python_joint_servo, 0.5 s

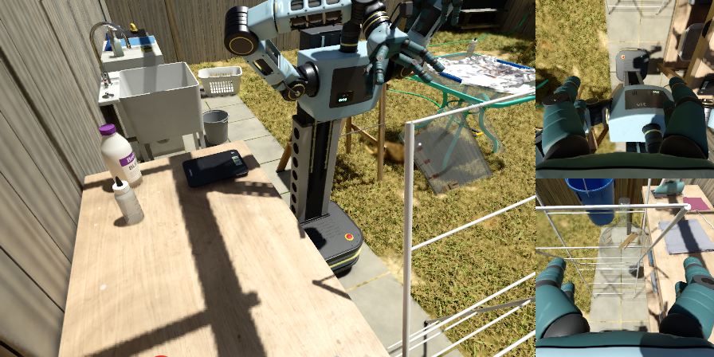R joints -17 133 61 116 -86 71 -25, 490 -172 1288, 82 0 -57, 0 -100 -1, 112, tips 18 -80 122, 19 80 122, -19 80 122, -19 -80 122. L joints 168 24 -111 81 -22 115 -31, 279 101 1346, 0 0 -100, 0 -100 0, 112, tips 19 66 131, 19 -66 131, -19 -66 131, -19 66 131. Torso joints 671. Camera 935 -671 1513, -73 29 -62, 38 92 -3
right.servo_j([-0.297, 2.318, 1.065, 2.024, -1.493, 1.237, -0.430])
right.gripper.move(0.112)
right.move_thumb(0.018, -0.080, 0.122)
right.move_index(0.019, 0.080, 0.122)
right.move_middle(-0.019, 0.080, 0.122)
right.move_ring(-0.019, -0.080, 0.122)
left.servo_j([2.933, 0.416, -1.943, 1.411, -0.382, 2.016, -0.532])
left.gripper.move(0.112)
left.move_thumb(0.019, 0.066, 0.131)
left.move_index(0.019, -0.066, 0.131)
left.move_middle(-0.019, -0.066, 0.131)
left.move_ring(-0.019, 0.066, 0.131)
torso.move(0.671)

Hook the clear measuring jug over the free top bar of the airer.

finish()
